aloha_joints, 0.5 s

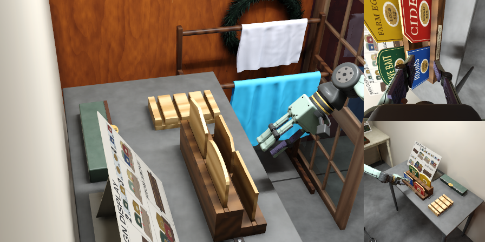R joints -105 108 79 140 -65 -69 12, 632 246 143, 61 37 -70, -60 -36 -71, 40. Torso joints 613. Base. Camera 563 1281 1006, 22 -76 -62, -95 -30 2
[-1.831, 1.884, 1.386, 2.446, -1.131, -1.198, 0.204, 0.33, 0.613, 0.000, 0.000, 0.000]

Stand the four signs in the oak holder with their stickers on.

done
